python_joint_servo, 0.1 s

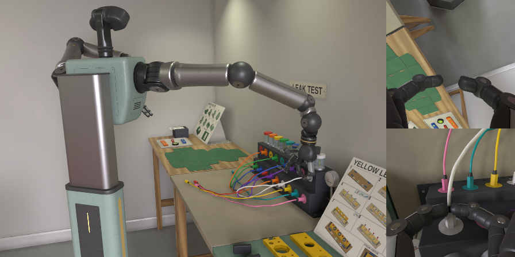R joints 64 99 -105 52 -60 34 14, 153 -802 139, 5 12 -99, 81 57 11, 2, tips 0 -12 131, 23 90 138, 0 8 132, -23 92 138. L joints 122 30 -114 123 -69 19 96, 429 125 319, 0 0 -100, -10 100 0, 20, tips 0 20 129, 23 -103 129, 0 -18 131, -23 -102 129. Torso joints 839. Base. Camera -1257 -885 628, 91 35 -20, 35 -93 -4
right.servo_j([1.113, 1.724, -1.838, 0.913, -1.046, 0.596, 0.250])
right.gripper.move(0.002)
right.move_thumb(0.000, -0.012, 0.131)
right.move_index(0.023, 0.090, 0.138)
right.move_middle(0.000, 0.008, 0.132)
right.move_ring(-0.023, 0.092, 0.138)
left.servo_j([2.133, 0.519, -1.998, 2.139, -1.200, 0.335, 1.675])
left.gripper.move(0.020)
left.move_thumb(0.000, 0.020, 0.129)
left.move_index(0.023, -0.103, 0.129)
left.move_middle(0.000, -0.018, 0.131)
left.move_ring(-0.023, -0.102, 0.129)
torso.move(0.839)
base.move(0.000, 0.000, 0.000)

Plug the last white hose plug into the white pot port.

right.servo_j([1.089, 1.667, -1.837, 0.808, -1.038, 0.647, 0.217])
right.gripper.move(0.000)
right.move_thumb(0.000, -0.001, 0.124)
right.move_index(0.023, 0.087, 0.140)
right.move_middle(0.000, -0.007, 0.122)
right.move_ring(-0.023, 0.089, 0.139)
left.servo_j([2.130, 0.508, -1.997, 2.129, -1.201, 0.338, 1.675])
left.move_thumb(0.000, 0.019, 0.129)
left.move_index(0.023, -0.102, 0.130)
base.move(0.000, 0.000, 0.001)
